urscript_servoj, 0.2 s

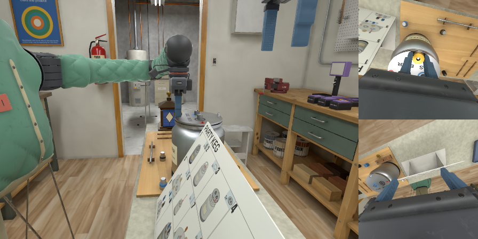R joints 118 36 -97 96 -67 97 -120, 766 -121 1223, 0 0 -100, 0 -100 0, 110. L joints 88 54 -77 130 96 -100 81, 580 187 1020, -1 0 -100, -7 100 0, 28. Torso joints 603. Base. Camera 598 -499 1189, -2 96 -27, 100 2 1
servoj([2.0594, 0.6320, -1.6988, 1.6796, -1.1693, 1.6885, -2.0950]) # right
rq_move(0) # right
servoj([1.5309, 0.9340, -1.3422, 2.2663, 1.6751, -1.7385, 1.4083]) # left
rq_move(189) # left
set_torso([0.603])
set_base([0.000, 0.000, 0.0000])

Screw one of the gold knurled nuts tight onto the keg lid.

servoj([2.0601, 0.6315, -1.6984, 1.6782, -1.1686, 1.6896, -2.0955]) # right
servoj([1.5256, 0.9323, -1.3351, 2.2659, 1.6723, -1.7439, 0.9346]) # left
rq_move(255) # left
set_torso([0.602])
